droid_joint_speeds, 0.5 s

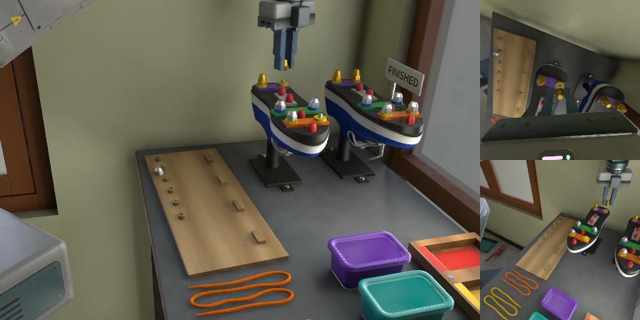R joints 16 57 22 47 -19 78 -73, 741 -94 981, 1 -1 -100, 96 -29 1, 17. Torso joints 511. Base. Camera -107 -527 1229, 76 47 -44, 54 -84 3

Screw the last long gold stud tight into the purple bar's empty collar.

[0.01, 0.01, -0.01, 0.06, 0.00, -0.07, 0.01, 1.00, 0.000, 0.000, 0.000, 0.000]
